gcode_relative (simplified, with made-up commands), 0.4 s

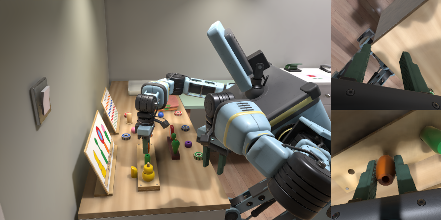R 556 -85 65, 0 0 -100, 25 97 0, 26. L 358 212 172, 0 1 -100, 62 -79 0, 44. Base. Camera 589 878 647, -10 -92 -39, -99 10 2

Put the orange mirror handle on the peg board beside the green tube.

T1 G91 G1 X-0.2 Y0.0 Z-14.7 A0.0 B0.0 C0.0 S14.1
